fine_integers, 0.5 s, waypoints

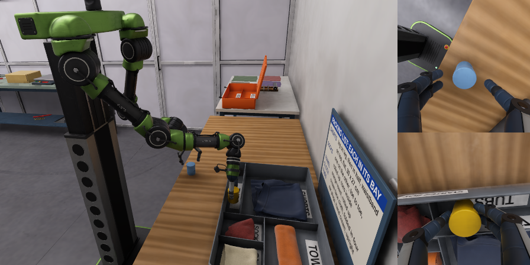R 605 -62 92, 0 0 -100, -1 100 0, 39, tips 0 -28 145, 12 26 146, -12 29 146. L 334 186 87, 0 0 -100, 90 43 0, 76, tips 0 47 145, 12 -46 147, -12 -46 147. Base. Camera 714 -1016 849, -23 88 -42, 97 24 -5
60472,-6177,9203,116,-31386,23,3862,0,-2822,14484,1152,2564,14571,-1151,2937,14610,33383,18612,8712,-16775,-26546,25,7551,0,4693,14540,1152,-4567,14675,-1152,-4568,14651,0,0,0

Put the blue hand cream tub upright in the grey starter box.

60479,-6174,5917,112,-31413,9,2411,0,-961,13905,1151,1439,14269,-1151,1143,14128,33370,18603,6085,-16781,-26564,32,7591,0,4720,14540,1152,-4571,14672,-1151,-4603,14652,-24,7,-1
